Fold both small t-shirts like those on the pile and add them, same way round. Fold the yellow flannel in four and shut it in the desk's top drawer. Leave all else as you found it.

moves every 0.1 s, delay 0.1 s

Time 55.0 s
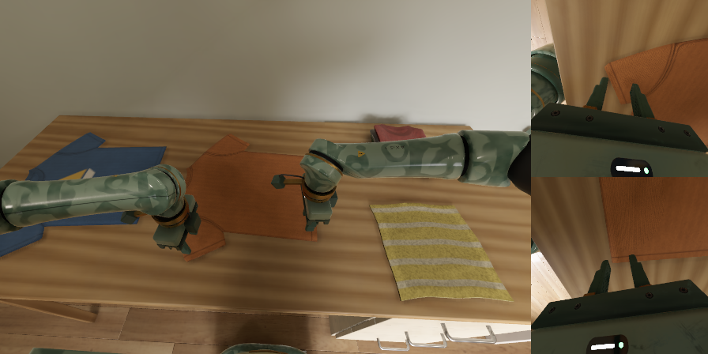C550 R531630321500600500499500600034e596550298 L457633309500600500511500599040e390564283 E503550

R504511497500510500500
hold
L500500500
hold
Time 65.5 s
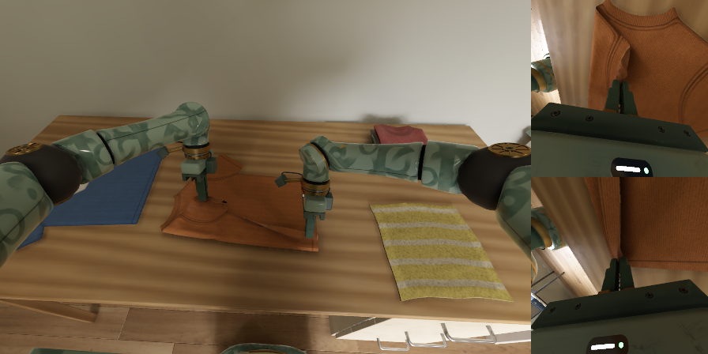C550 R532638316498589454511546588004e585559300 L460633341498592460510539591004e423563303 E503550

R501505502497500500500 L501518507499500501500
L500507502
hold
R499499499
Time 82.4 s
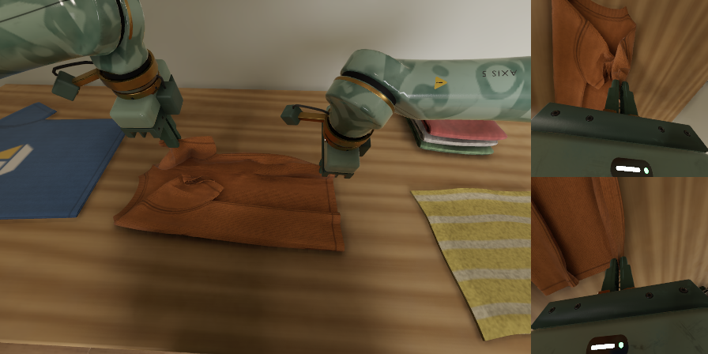C550 R534585328501594533509467594004e602525290 L462569328501597523500477597004e396529288 E503550

R499505491505501499500 L497514474503490498500
R500506491505500499500 L498517475503490497500
R500506492505500499500 L498519477503490497500
R500507493505500500500 L498520479503491497500
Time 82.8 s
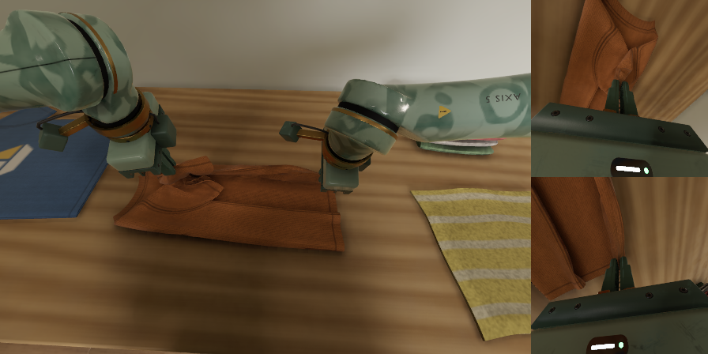C550 R534588325502592540509460591004e603526289 L461576317501596528484473595004e390530284 E503550

R499508493505500500500 L498522481503491497500
R499508494505500500500 L498524483503491497500
R499508495505500500500 L499526485503491497500
R500508496505500500500 L499525487502491497500
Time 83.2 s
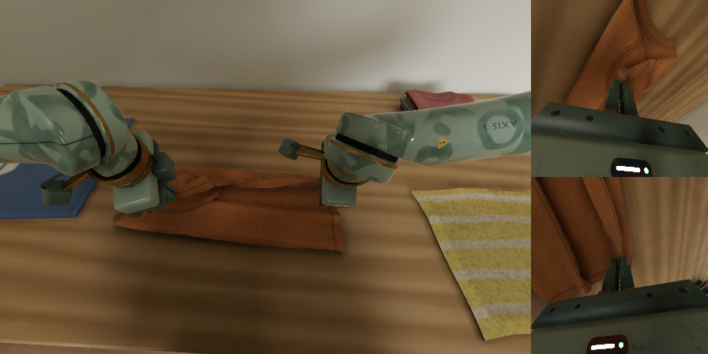C550 R533591322502589546509454588004e603527290 L460586310501594533470469590004e387535281 E503550

R500505497 L499516492501494498500
hold
R500500499501500500500
hold
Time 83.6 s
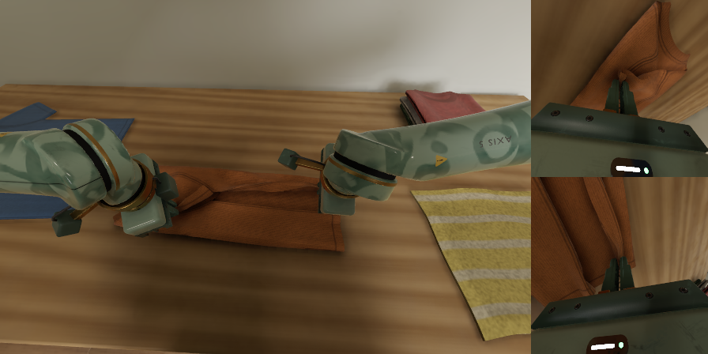C550 R533593321502587550509450586004e603528290 L460592307501594534463469587004e386539280 E503550

hold
hold
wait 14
R500499501495500500524 L500499500499501500524
R500499502491500500500 L500499501497501500500
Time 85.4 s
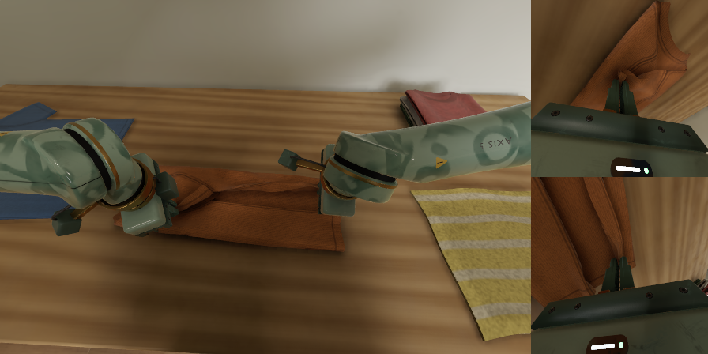C550 R533593321502587549509451587004e603528290 L460592307501594534463469588004e386539280 E503550

R500499502489500501500 L500499501495501501500
R500499502489500501500 L500499501495501501500
R500498503490500501500 L500498500496502501500
R500499502490500500500 L500498500496502500500
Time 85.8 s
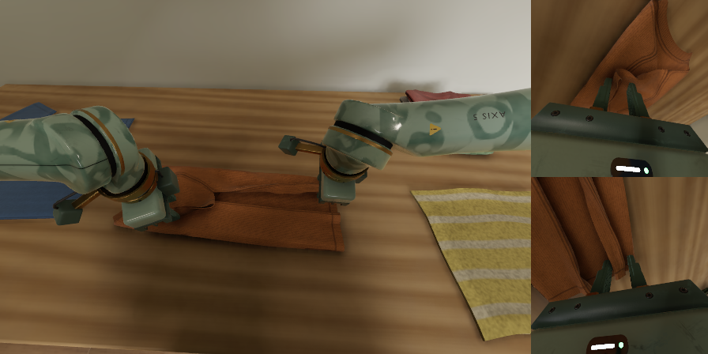C550 R533593323502594535509465593028e603529290 L460591308501596527465475590028e387538281 E503550

R500499501494500500500 L500499500497501500500
hold
hold
R500499499500500500500
hold
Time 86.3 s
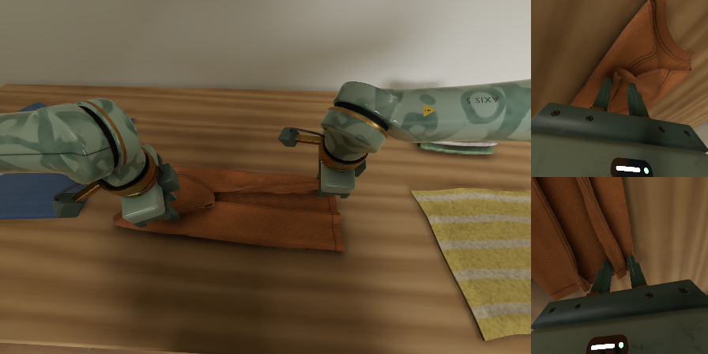C550 R533593323501596528509472596028e602529290 L460591308501597524466478591028e387538281 E503550

R500500499499500500500 L501500499499500500500
R500501497493500500500 L501500497495501501500
R500502495486500501500 L500501495490503501500
R499502493483500501500 L501502493487504501500
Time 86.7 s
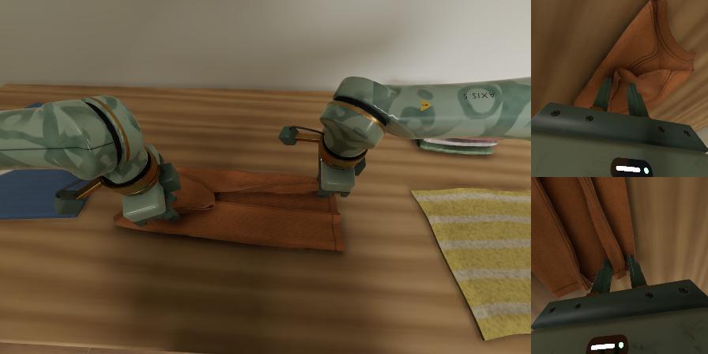C550 R533593322501598521509479597028e602529291 L460591307501598519468482593028e388538282 E503550

R498501491483500501500 L501501491487504501500
R498500489484500501500 L501500488488504501500
R499499487485500501500 L502500486488504500500
R499499485487500501500 L504499483488504500500
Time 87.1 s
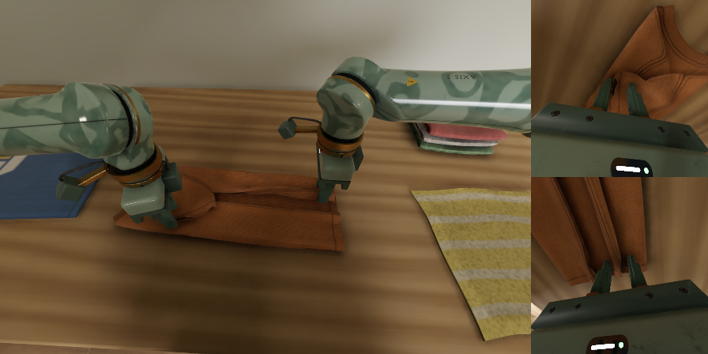C550 R533594318500600496509504599028e600530292 L460592303500600500474500597028e390537284 E503550

R499498484488500500500 L504498481490504500500
R499497484490500500500 L503498484492504500500
R499495485494500500500 L501496489494505500500
R500487488500500500500 L498488495498507500500
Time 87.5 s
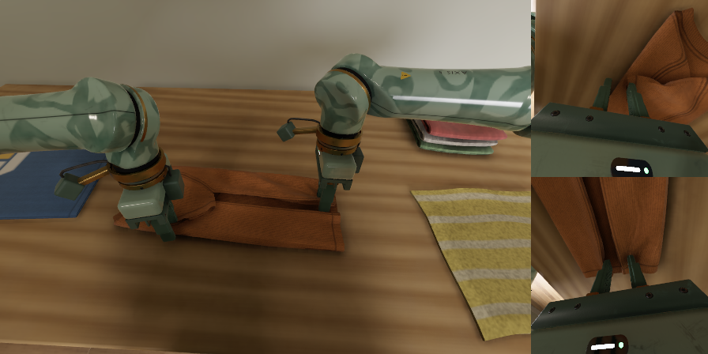C550 R532593312500598480509520598028e598531293 L462592296500599486480513597028e391536285 E503550

R500476489506500500500 L495479499503509499500
R500466490509500500500 L492470501505509498500
R500462492509500499500 L490466501505508499500
R500474496 L493477501503505500500
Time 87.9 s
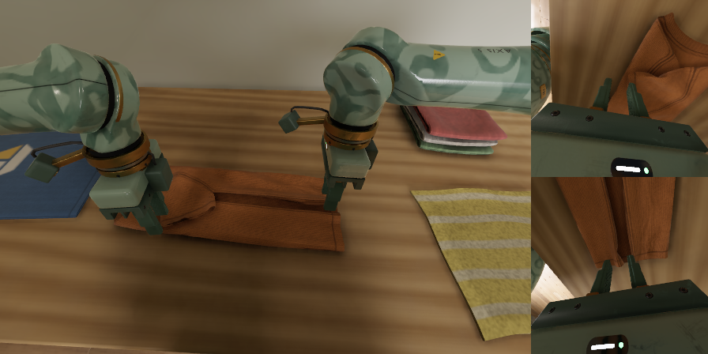C550 R532584308499599487509513599028e601526290 L460584296500599489491511599028e389532283 E503550

hold
R500499500500500500500 L500499500
hold
L500499499
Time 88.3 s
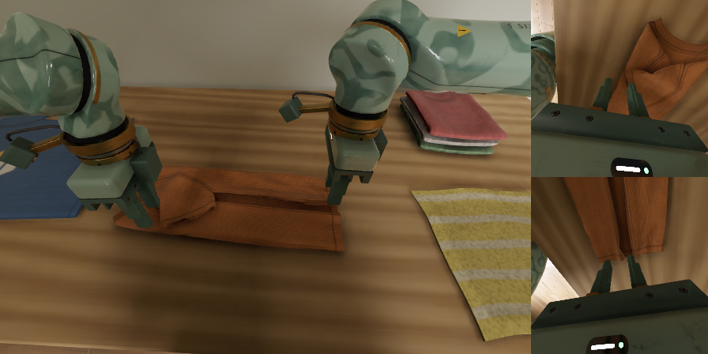C550 R532578307500600491510509599028e602521289 L458578296499600492495508600028e388528281 E503550

hold
hold
R500496499 L500496499
R500489499e499491497 L500489499e500488496
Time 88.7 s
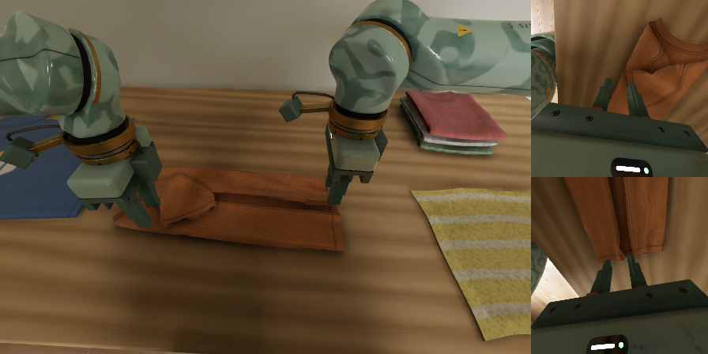C550 R532578307500600491510509599028e602521289 L458578296499600492495508600028e388528281 E503550

R499482499e498482493 L500482499501500499500e500479493
R499477498501500500500e497475491 L500477498e501474491
R500474498e497472490 L500474498e502472492
R500471499e497470490 L500471499e503470492
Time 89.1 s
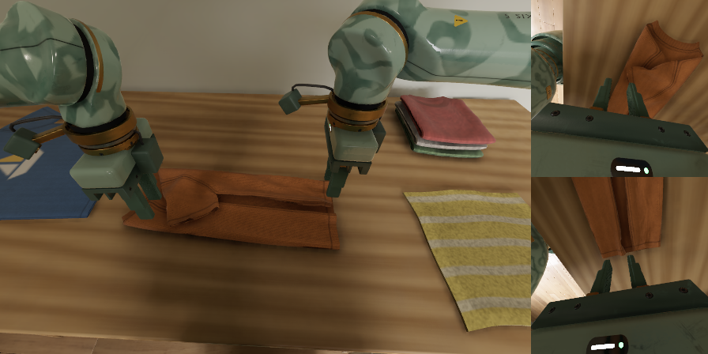C550 R532576311500600492509508599028e601522291 L458576300500600492495508600028e388528283 E503550

R500473500e497472491 L500473499e502472492
R500476500e497475492 L500476499e502474493
R500481499e498478493 L500481500e502479494
R500481499e498478493 L500480500e502479494
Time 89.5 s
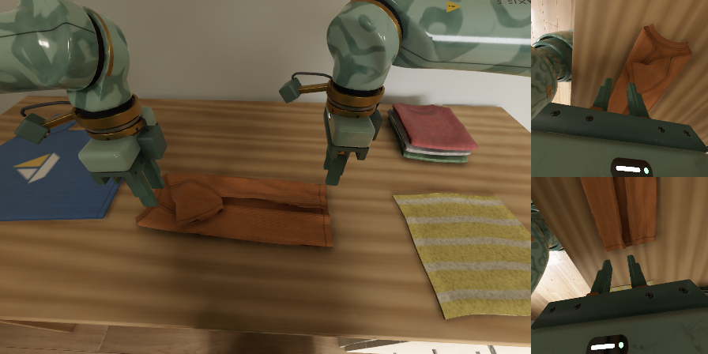C550 R532575316500600492509508599028e600519292 L458575305500600492495508600028e390525285 E503550

R500479500e497477493 L500479500e502477494
R500479500e497477493 L500479499e503477495
R500480500e498478494 L500480500e503479495
R500481500e498480494 L500481500e502479495
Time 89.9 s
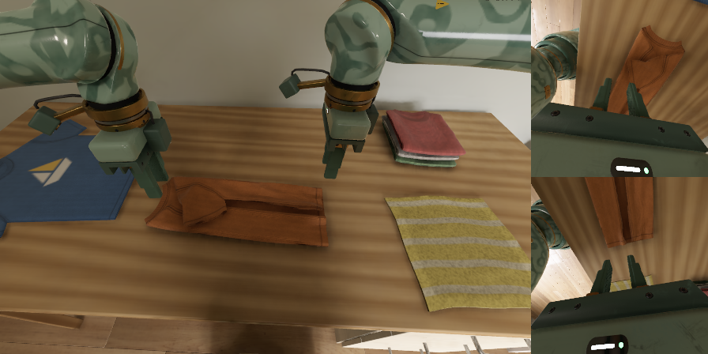C550 R533576320500600492509508599028e599519294 L459576309500600492495508600028e391525286 E503550

R500481500e498480494 L500481500e502479495
R500480500e497477494 L500479500e503478495
R500480499e497477494 L500480500e503477495
R500484500e497479495 L500484500e503479496
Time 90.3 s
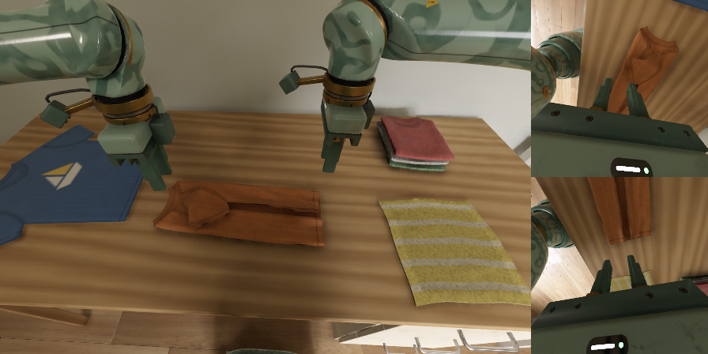C550 R533577324500600492510508599028e597519295 L459577313500600492496508600028e392525288 E503550

R500490500499500500500e497485497 L500490500e502485497
R500496500e499492498 L500496500499500500500
Re501499499
L500499500500500500500
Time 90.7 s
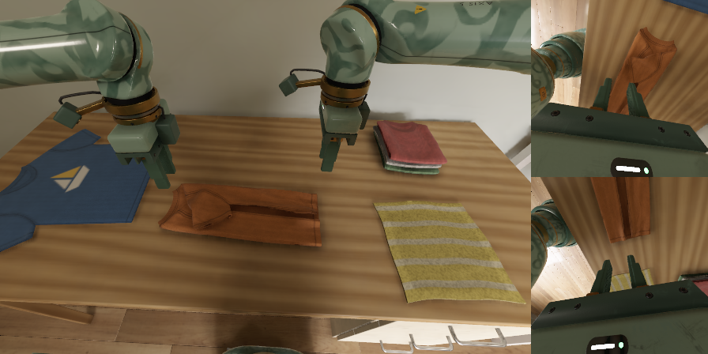C550 R533579327500600491509509599028e596518296 L459579316500600491495509599028e393524289 E503550

hold
hold
R517499493501497501500 L513505501501493500508
R534499488502493501500 L525511504502486501500
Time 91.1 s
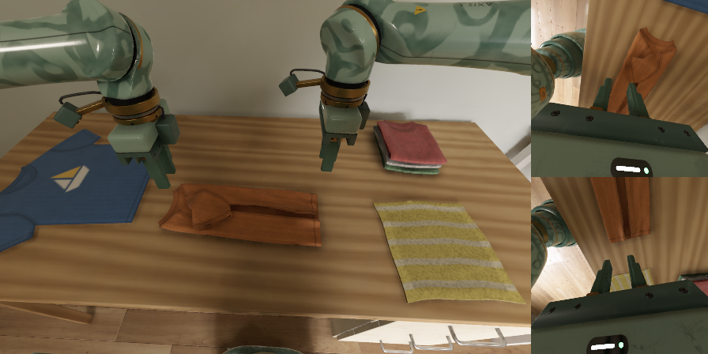C550 R533579327500600491510509599028e596518296 L459579316500600491495509600028e393524289 E503550

R542499485502492501500 L532514504502483502500
R540499485502492501500 L531514504502483501500
R537499485502492500500 L530515504502483500500
R536499485502493500500 L530515504503484500500
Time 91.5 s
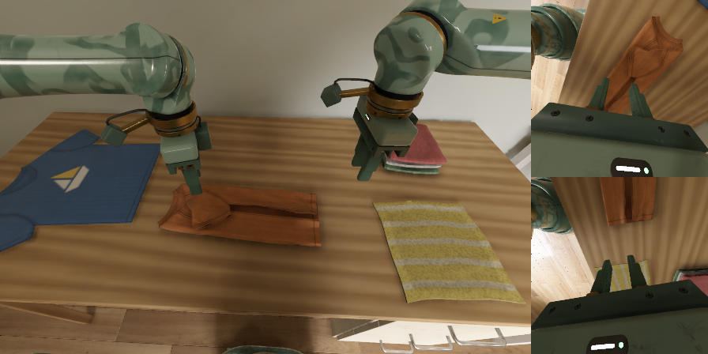C550 R549579321499600494499506600028e611518287 L471585318500600494473506596036e402524297 E503550

R535499486502493500500 L531515505503484501500
R535499487502492500500 L531516504502484501500
R533499487502492500500 L531516505502483500500
R530499487501493500500 L531517505503483500500
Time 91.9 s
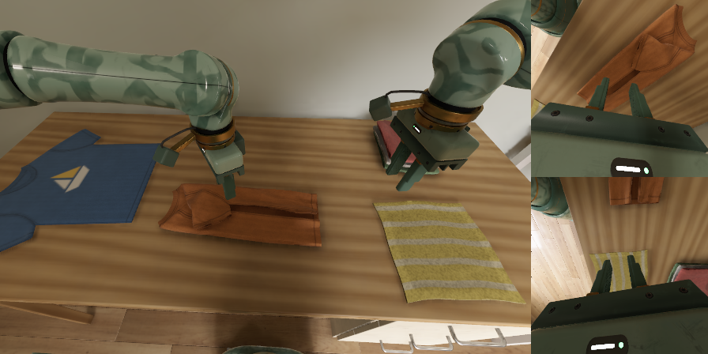C550 R566579315499600498486501599028e624519275 L486593320500600497448502585036e414525303 E503550

R529499488501493500500 L532517505503483501500
R529500488501492500500 L533518505502484501500
R529500488501491500500 L537519506501484500500
R528499488500492500500 L539519506501483499500
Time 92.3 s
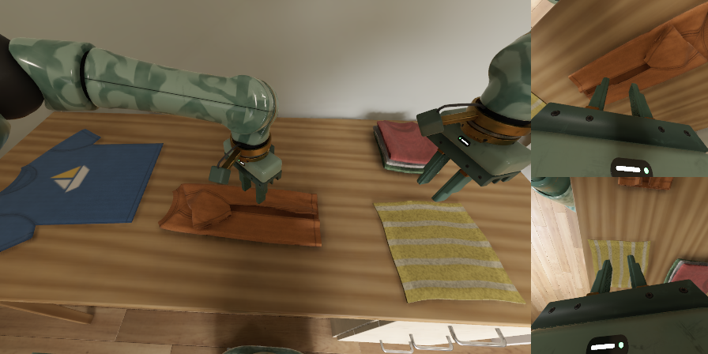C550 R579579310499600500475500597028e633521263 L500601322499600500428499570036e429527308 E503550

R527499488500492500500 L542520506501483499500
R526499488500492500500 L543520507500484500500
R526500488500491500500 L543520507500483500500
R524500489499491500500 L541521507501483499500
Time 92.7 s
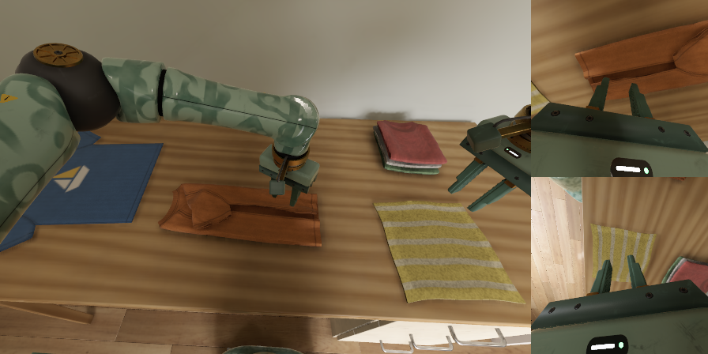C550 R591579305499600500463499593028e639525251 L518610325499600499413499550036e448533310 E503550

R522499490499491499500 L536521506501484499500
R519499491500492499500 L531521505501484499500
R516499493500492500500 L524522504501483500500
R513500494500492500500 L516522502501484500500
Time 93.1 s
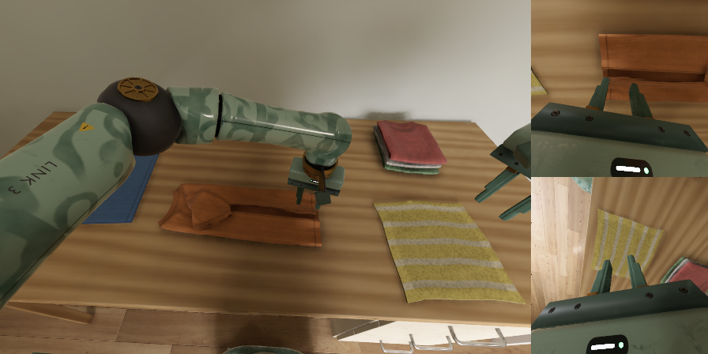C550 R600579301499600500451500587028e641529242 L533619327499600499404500526036e466540307 E503550

R510500495500493500500 L509522501501489499500
R507499495500495500500 L503521501501494499500
R506499496500496499500 L501522500500496500500
R504500497500497499500 L501520500500497500500
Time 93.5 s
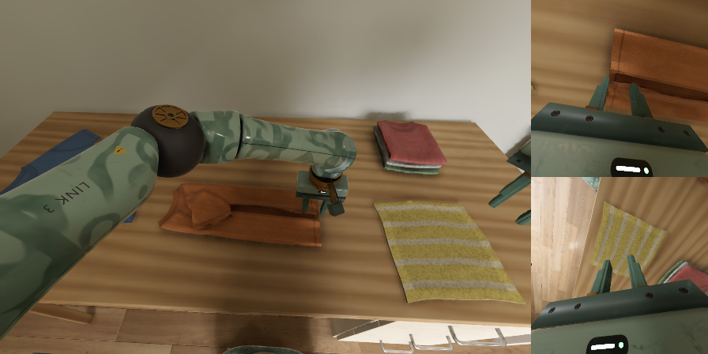C550 R605579299499600500443499582028e642531237 L537629328500600500401500512036e473547304 E503550

R502500498 L501512500
L500504500
hold
hold
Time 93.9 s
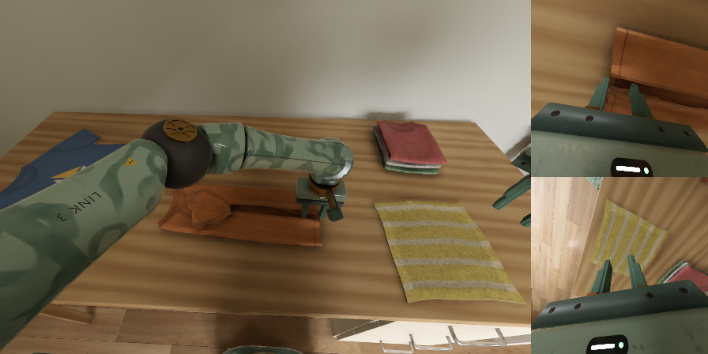C550 R606579299500600500441500581028e643532236 L537634328500600500400500510036e474552303 E503550

L499502500
L498506500
L498508500
L499508501
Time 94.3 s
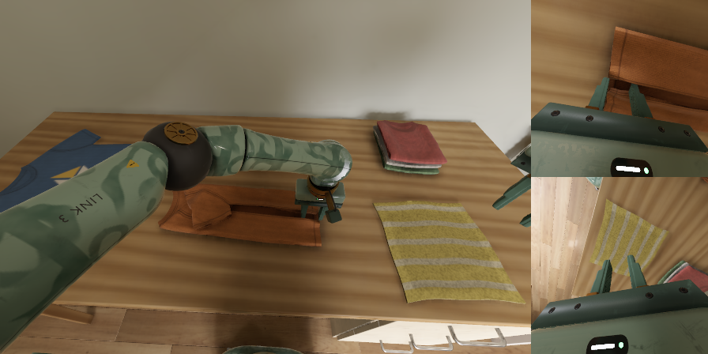C550 R606579299500600500441500581028e643532236 L537635328499600500400499510036e474552303 E503550

L499508500
L499508500
hold
hold
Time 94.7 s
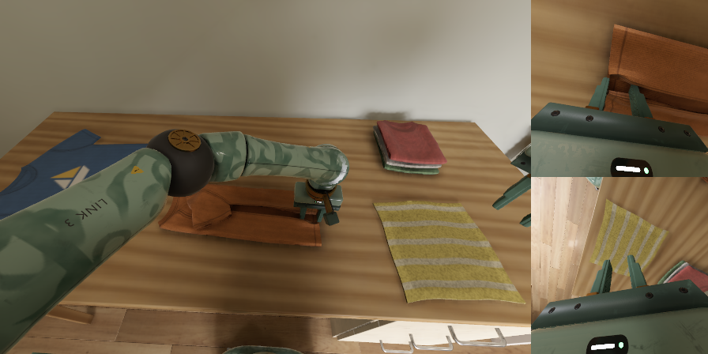C550 R606579299500600500441500581028e643532237 L537638328500600500400500510036e475555302 E503550

L499503500
hold
L499503500500499500493
hold
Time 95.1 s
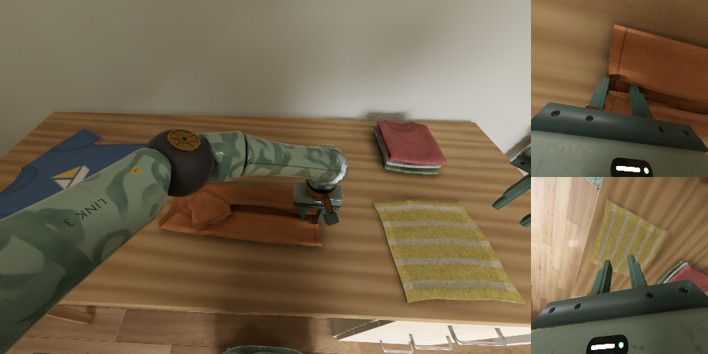C550 R606579299500600500441500581028e643532237 L537638328500600500400500510036e474555302 E503550

L499503500501500501493
hold
L498503500500500501493
hold
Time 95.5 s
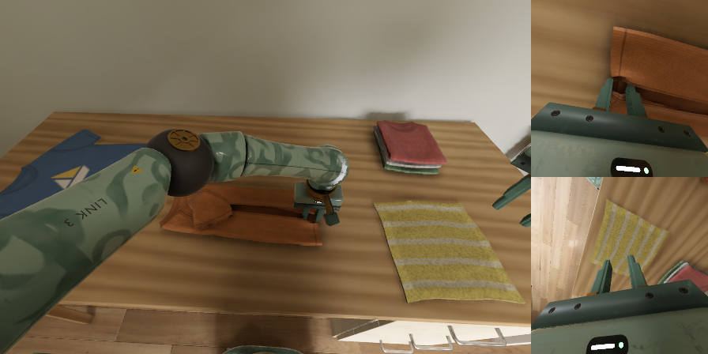C550 R606579299500600500441500581028e643532237 L537638328500600500400500509017e474555302 E503550

L498503500500500501493
hold
L499503500501500500496
hold
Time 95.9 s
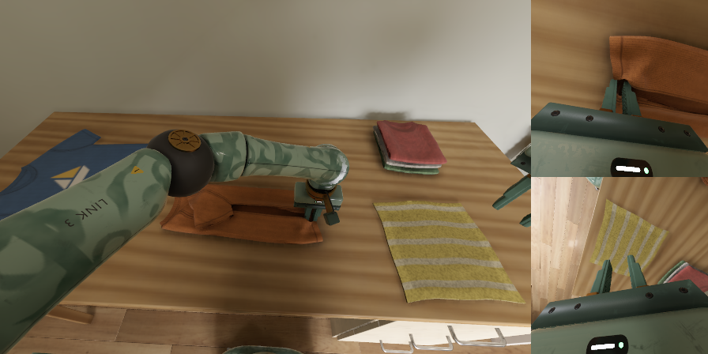C550 R606579299500600500441500581028e643532237 L537638328500600500400500509006e475555302 E503550

L498503500500500501497
hold
hold
hold
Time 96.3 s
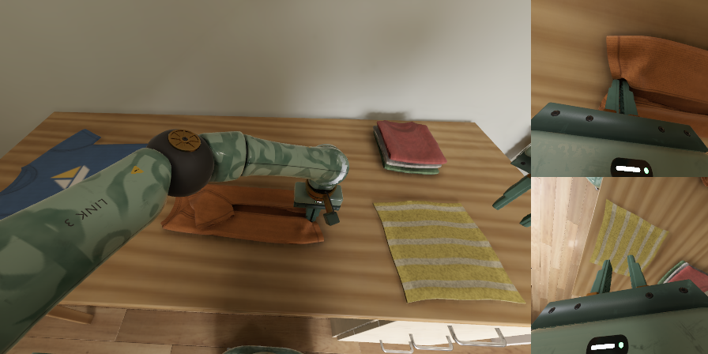C550 R606579299500600500441500581028e643532237 L536638328500600500400500509004e475555302 E503550

hold
L499503500500500500504
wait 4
L494486500500500499500
L489470501500500497500
L486462501500500496500
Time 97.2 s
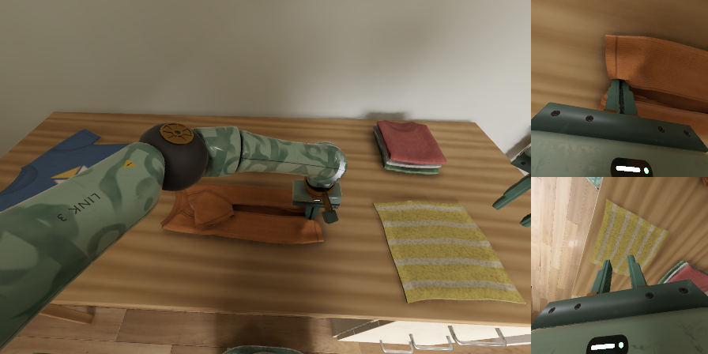C550 R606579299500600500441500581028e642532236 L535634328501600500400501509004e472553303 E503550

L484462500499500496500
L481464501499500496500e468471510
L479466502499500496500
L476467502499500496500
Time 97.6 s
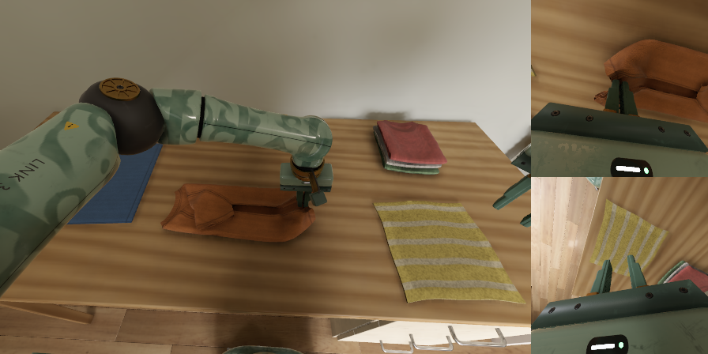C550 R606579299500600500441500581028e643532236 L529621329507600500401507509004e459541309 E503550

L473468502499500496500
L471471502499500495500
L470474502499500495500
L468476503500500495500
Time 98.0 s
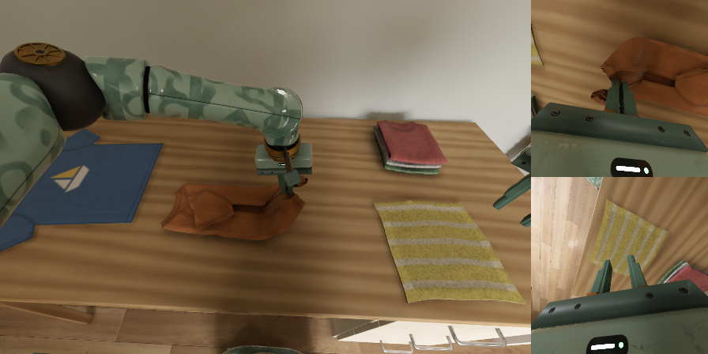C550 R606579299500600500441500581028e643532236 L517606330515599500401515509004e443533310 E503550

L467478503500501496500
L466480503499500496500
L464483503499500496500
L463487503499500495500
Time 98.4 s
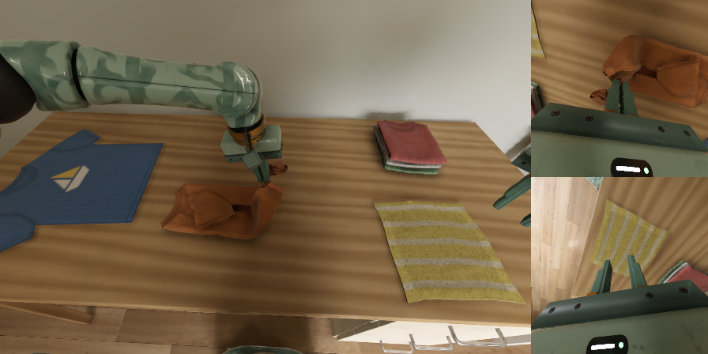C550 R606579299500600500441500581028e643532236 L504598332520598500403520509004e426529308 E503550

L463491503499500495500
L463499503500500495500
L463506504500500495500
L464510504500500496500
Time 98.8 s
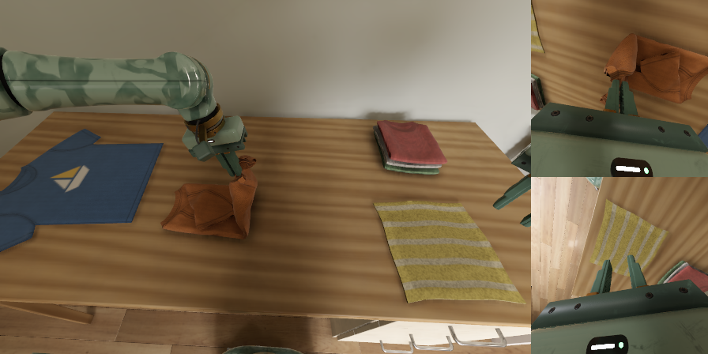C550 R606579299500600500441500581028e643532236 L486595334529596499405528509004e408530301 E503550

L464513504499500496500
L466516504499500495500
L469517503500500495500
L481511501
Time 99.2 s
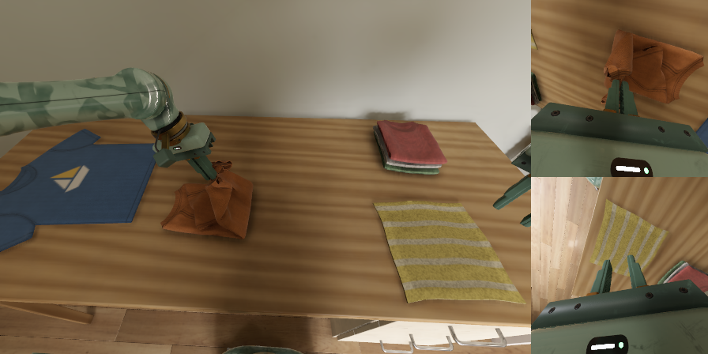C550 R606579299500600500441500581028e643532236 L471602335535594498407535509004e396536293 E503550

L493504500
hold
hold
hold
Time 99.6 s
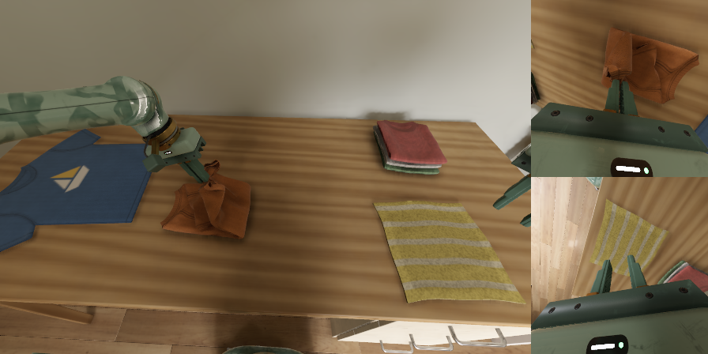C550 R606579299500600500441500581028e643532236 L467604336536593498407536509004e392539290 E503550

hold
hold
hold
hold
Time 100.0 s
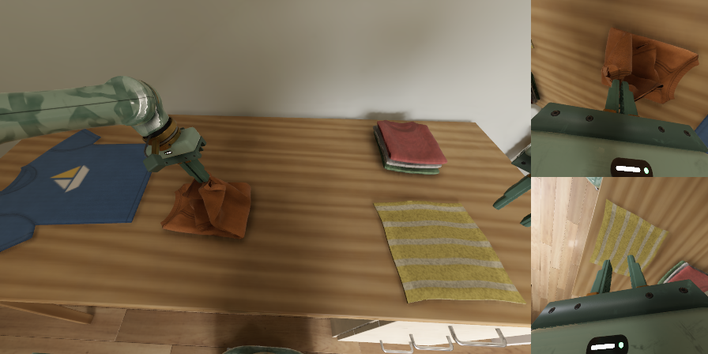C550 R606579299500600500441500581028e643532236 L467604336536593498407536509004e392539290 E503550

hold
hold
hold
hold
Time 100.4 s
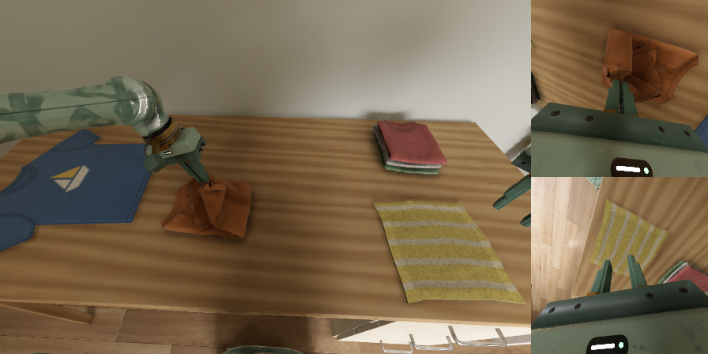C550 R606579299500600500441500581028e643532236 L467604336536593498407536509004e392539290 E503550

hold
hold
hold
hold
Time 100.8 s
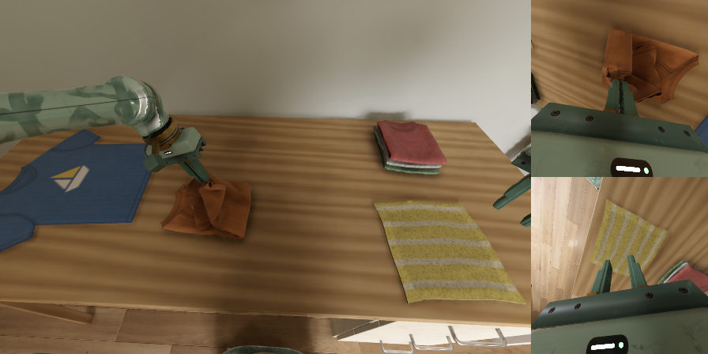C550 R606579299500600500441500581028e643532236 L467604336536593498407536509004e392539290 E503550

hold
hold
hold
hold
